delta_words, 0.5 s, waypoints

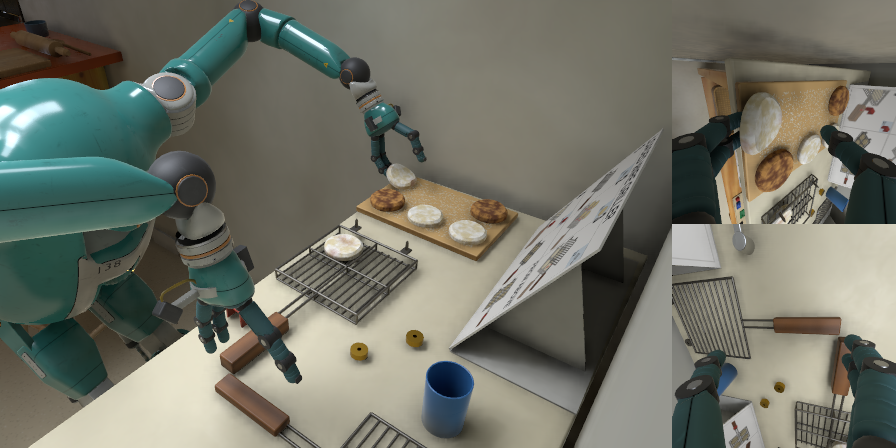R -107 494 445, 24 96 -13, -75 27 61, 126, tips 0 -75 146, 12 74 147, -12 74 147. L 160 543 1061, 50 76 -40, 59 -64 -48, 80, tips 0 50 146, 12 -48 147, -12 -48 147. Base. Camera 608, 0 56 83, 100 0 0

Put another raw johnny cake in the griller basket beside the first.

R right 0t500500500i500500500m500500500 L right 2 up 10 near 3 tipaway 4 tipleft 5 close 24t500488500i500513500m500512500 B500500500
